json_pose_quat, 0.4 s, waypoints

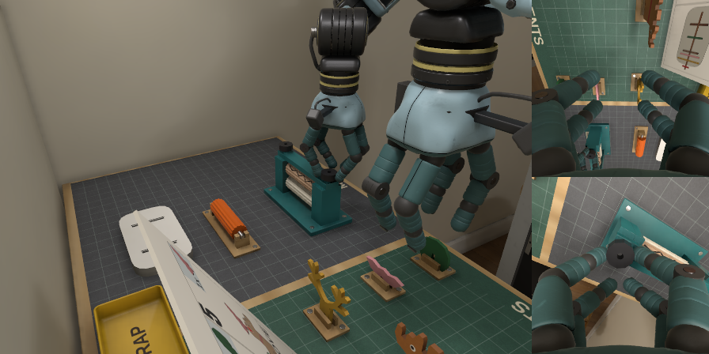R 342 -79 108, 0 0 -100, 75 -66 0, 22, tips 19 -19 131, 19 19 131, -19 11 129, -19 -11 129. L 344 214 195, 0 0 -100, 94 33 0, 40, tips 19 28 131, 19 -28 131, -19 -28 131, -19 28 131. Base. Camera 534 510 411, -11 -88 -46, -99 14 -3
{"right": {"position": [0.342, -0.079, 0.108], "rotation": [0.002, 0.911, 0.413, 0.001], "gripper": 0.022, "thumb": [0.019, -0.019, 0.131], "index": [0.019, 0.019, 0.131], "middle": [-0.019, 0.011, 0.129], "ring": [-0.019, -0.011, 0.129]}, "left": {"position": [0.344, 0.214, 0.195], "rotation": [0.002, -0.577, -0.817, 0.001], "gripper": 0.040, "thumb": [0.019, 0.028, 0.131], "index": [0.019, -0.028, 0.131], "middle": [-0.019, -0.028, 0.131], "ring": [-0.019, 0.028, 0.131]}, "base": [0.000, 0.000, 0.000]}

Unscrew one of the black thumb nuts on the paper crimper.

{"right": {"position": [0.362, -0.081, 0.109], "rotation": [0.001, 0.545, 0.838, 0.001], "gripper": 0.007, "thumb": [0.019, -0.012, 0.129], "index": [0.019, 0.009, 0.128], "middle": [-0.019, 0.009, 0.128], "ring": [-0.019, -0.009, 0.128]}, "left": {"position": [0.344, 0.214, 0.194]}}
